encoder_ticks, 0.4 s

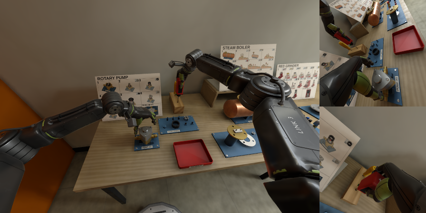R joints 99 28 -94 54 78 -61 30, 710 -230 217, 2 -1 -100, 100 0 2, 36, tips 16 22 124, 22 72 126, 4 73 126, -13 65 122, -28 87 110. L joints 76 34 -75 107 73 -64 12, 461 13 131, 0 0 -100, -50 87 0, 92, tips 15 7 124, 23 -100 125, 7 -100 125, -9 -40 66, -21 -39 60. Torso joints 363. Base. Head -8 40. Camera 108 -13 561, 75 -10 -65, -14 -99 0
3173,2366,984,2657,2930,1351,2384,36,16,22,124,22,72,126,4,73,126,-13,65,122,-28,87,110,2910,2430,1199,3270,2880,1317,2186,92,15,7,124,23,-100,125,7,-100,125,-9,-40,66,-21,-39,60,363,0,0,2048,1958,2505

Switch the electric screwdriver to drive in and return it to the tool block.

3140,2377,976,2678,2907,1384,2408,20,19,57,112,21,50,120,4,60,122,-13,64,122,-27,89,109,2875,2431,1167,3263,2843,1361,2178,92,15,7,124,24,-100,126,7,-100,125,-9,-40,65,-21,-39,60,363,0,0,2048,1958,2505
